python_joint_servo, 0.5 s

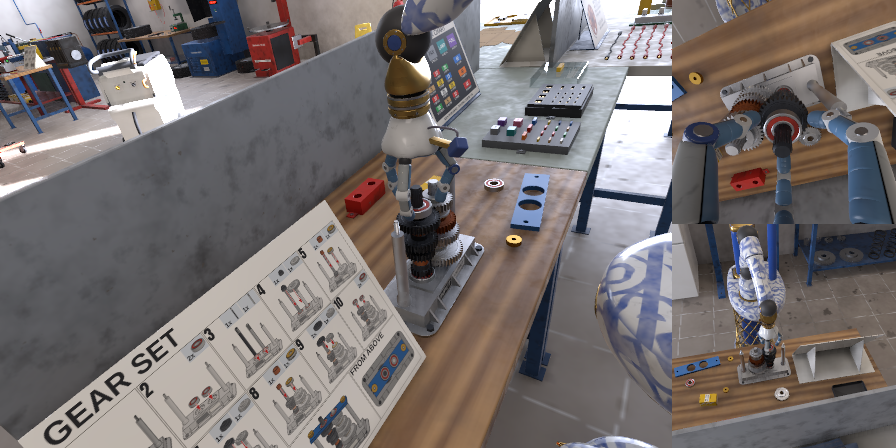R joints 7 25 11 105 -7 51 -32, 504 18 205, 0 -1 -100, 76 64 -1, 61, tips 0 -39 147, 33 19 146, -34 19 147. Torso joints 584. Base. Camera 231 540 555, 55 -63 -54, -81 -56 -17
arm.servo_j([0.114, 0.433, 0.198, 1.838, -0.117, 0.883, -0.560])
arm.gripper.move(0.061)
arm.move_thumb(0.000, -0.039, 0.147)
arm.move_index(0.033, 0.019, 0.146)
arm.move_middle(-0.034, 0.019, 0.147)
torso.move(0.584)
base.move(0.000, 0.000, 0.000)

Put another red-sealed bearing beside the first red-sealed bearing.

arm.servo_j([0.116, 0.447, 0.196, 1.853, -0.119, 0.849, -0.561])
arm.gripper.move(0.058)
arm.move_thumb(0.000, -0.036, 0.147)
arm.move_index(0.031, 0.019, 0.146)
arm.move_middle(-0.031, 0.018, 0.147)
